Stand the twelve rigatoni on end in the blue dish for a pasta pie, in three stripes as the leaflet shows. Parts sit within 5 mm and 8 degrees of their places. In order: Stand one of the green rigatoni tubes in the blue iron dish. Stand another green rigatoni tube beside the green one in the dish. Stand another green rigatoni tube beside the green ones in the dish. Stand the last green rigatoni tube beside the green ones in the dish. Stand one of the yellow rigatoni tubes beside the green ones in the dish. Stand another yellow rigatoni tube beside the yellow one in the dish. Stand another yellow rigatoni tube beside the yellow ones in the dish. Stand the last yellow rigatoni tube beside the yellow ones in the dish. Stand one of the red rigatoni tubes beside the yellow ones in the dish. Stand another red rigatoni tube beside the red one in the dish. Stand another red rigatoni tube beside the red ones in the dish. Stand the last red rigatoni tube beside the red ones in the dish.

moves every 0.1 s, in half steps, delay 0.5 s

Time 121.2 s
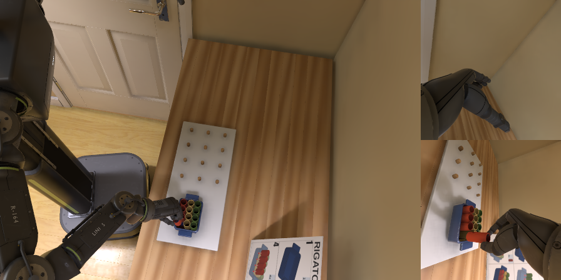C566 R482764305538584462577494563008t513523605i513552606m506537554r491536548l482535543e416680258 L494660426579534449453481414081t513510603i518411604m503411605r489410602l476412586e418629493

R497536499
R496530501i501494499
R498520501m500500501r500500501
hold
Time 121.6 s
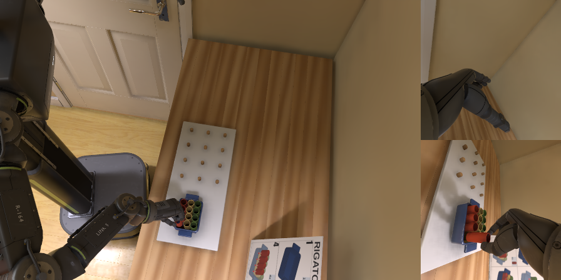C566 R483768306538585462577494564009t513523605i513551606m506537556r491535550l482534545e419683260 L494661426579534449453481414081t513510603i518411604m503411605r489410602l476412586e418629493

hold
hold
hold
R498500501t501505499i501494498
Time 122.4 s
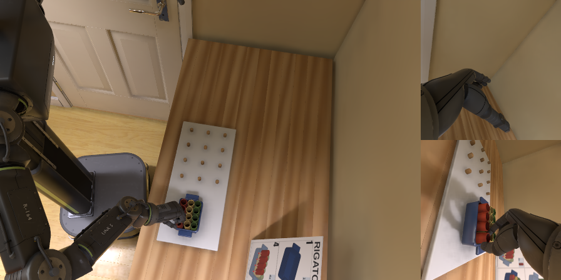C566 R483775306538585462577494564009t513523605i513552606m506537557r491535551l482534546e421686261 L494660426579534449453481414081t513510603i518411604m503411605r489410602l476412586e418629493

R493480498t500498500i500502500
R495464497t500496500i500505500
R496454499t500498500i500506500m500500502r500500502l500500501
R496460501t499500500i500504500m500499503l500500502
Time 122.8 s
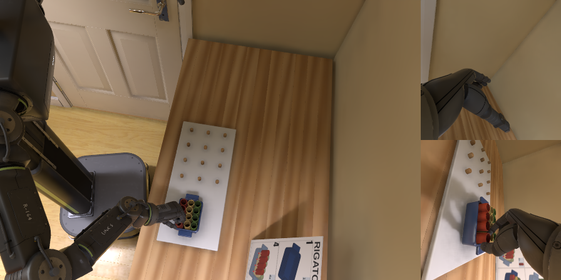C566 R483775306538585462577494564011t513521605i513553606m506537557r491535551l482534546e421686261 L494660426579534449453481414081t513510603i518411604m503411605r489410602l476412586e418629493

Rt500502500i500501499m500500504
R498488501r500500502
Rm499500502l500500501
Ri499500500l500500501
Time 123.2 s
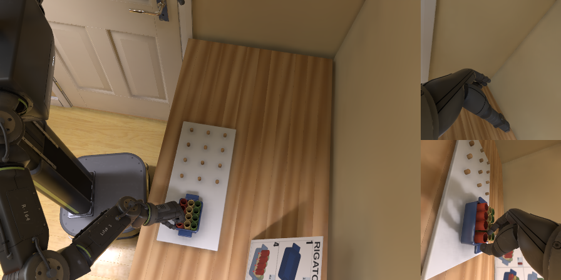C566 R483772306538585462577494564015t513519605i513556606m506537557r491535551l482534546e419684260 L494660426579534449453481414081t513510603i518411604m503411605r489410602l476412586e418629493

Rr500500501
R498496501t500497500i500503500m500500501
R499480504t500492500i500508500
R501458510t500486500i500514500r500499501l501500501
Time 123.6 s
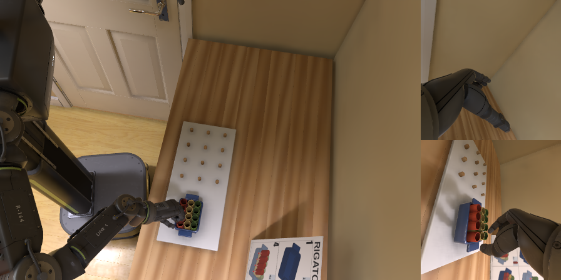C566 R482768306538585462577494564015t513520605i513558605m506537561r491535553l481534547e418682259 L494660426579534449453481414081t513510603i518411604m503411605r489410602l476412586e418629493

R510432524t500486500i500514500
R516416537i500510500e508474499
R520420544l500499500e513480500
R520436544l500499500e523486505
R513460534
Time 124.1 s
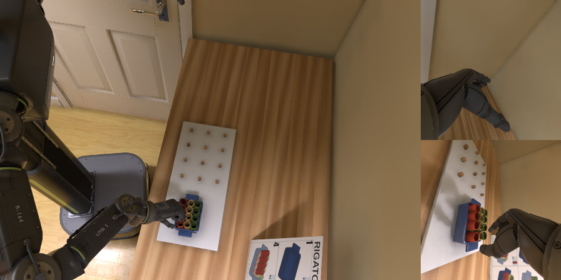C566 R483766306538585462577494564025t513513605i513566605m505536563r491535555l481534549e417681259 L494660426579534449453481414081t513510603i518411604m503411605r489410602l476412586e418629493

Rl500499501
hold
hold
R498498501
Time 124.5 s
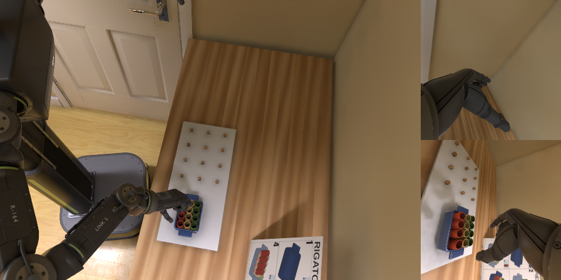C566 R485754312538585462577494564039t513504605i513576605m505537563r491534555l482533549e418678259 L494660426579534449453481414081t513510603i518411604m503411605r489410602l476412586e418629493

hold
hold
hold
hold
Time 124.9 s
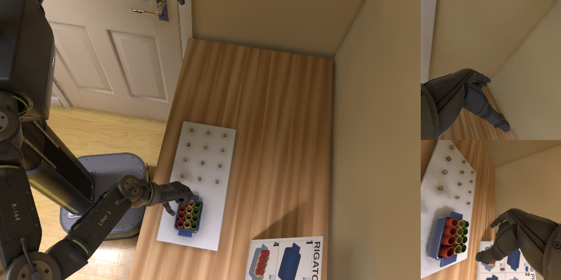C566 R486752314538585462577494564040t513503605i513576605m505537563r491534555l482532550e419677259 L494660426579534449453481414081t513510603i518411604m503411605r489410602l476412586e418629493

hold
hold
hold
hold
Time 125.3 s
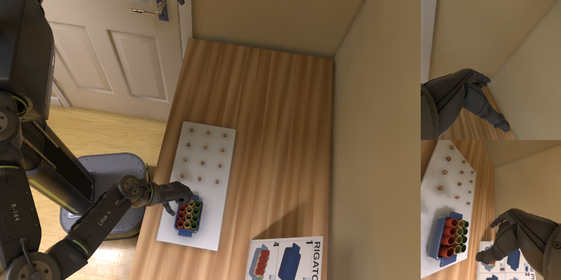C566 R487752314538585462577494564040t513503605i513576605m505537563r491534555l482532550e419677259 L494660426579534449453481414081t513510603i518411604m503411605r489410602l476412586e418629493

hold
hold
hold
hold
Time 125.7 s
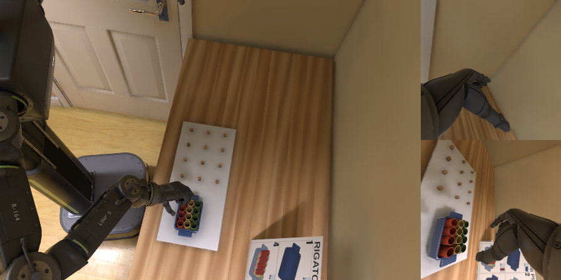C566 R487752314538585462577494564040t513503605i513576605m505537563r491534555l482532550e419677259 L494660426579534449453481414081t513510603i518411604m503411605r489410602l476412586e418629493

done
